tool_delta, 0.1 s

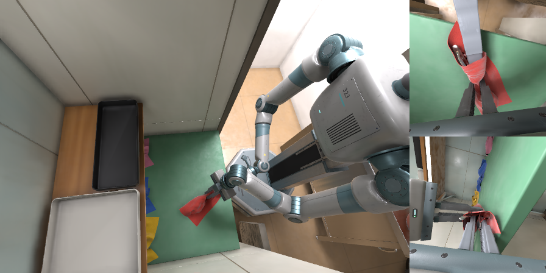R 196 1023 162, -88 8 -47, 3 99 10, 12. L 139 1025 137, -34 92 -18, 48 0 -88, 13. Base. Camera 1850, 11 91 40, 99 -12 0

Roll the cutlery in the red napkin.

R500500500500500500501 L500500500500500500497 B500500500
